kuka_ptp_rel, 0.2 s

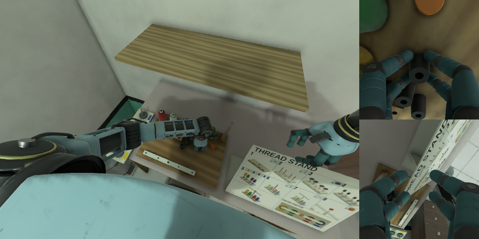R joints 79 82 -74 130 -88 95 24, 360 -301 334, -1 0 -100, -91 -41 1, 29, tips 19 -23 131, 19 23 131, -19 23 131, -19 -23 131. L joints 37 10 -73 75 -141 80 -98, 403 2 27, 0 -1 -100, -94 -35 0, 14, tips 19 14 131, 19 -16 131, -19 -17 131, -19 16 131. Torso joints 844. Base. Head 18 58. Camera 119 19 730, 50 16 -85, 31 -95 0

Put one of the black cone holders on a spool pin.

R: GRIP(29.8)
L: GRIP(6.5)
L: SET_thumb({thumb_x 0.0, thumb_y -2.5, thumb_z 0.0})
L: SET_index({index_x 0.0, index_y 2.3, index_z 0.0})
L: SET_middle({middle_x 0.0, middle_y 1.5, middle_z 0.0})
L: SET_ring({ring_x 0.0, ring_y -2.3, ring_z 0.0})
